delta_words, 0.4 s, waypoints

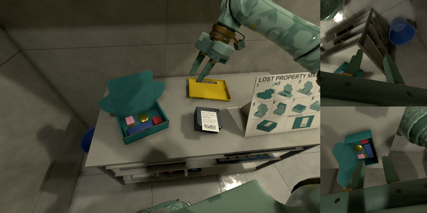R 131 267 372, -36 92 -16, 41 0 -91, 35. L -482 392 63, 22 93 28, -80 1 60, 43. Base. Head -17 50. Camera 585, 0 77 64, 100 0 0

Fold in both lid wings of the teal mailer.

R left 37 down 101 away 109 tipnear 8 ccw 1 tipleft 15 L right 87 up 10 away 132 tipnear 2 cw 7 close 9 B500500500
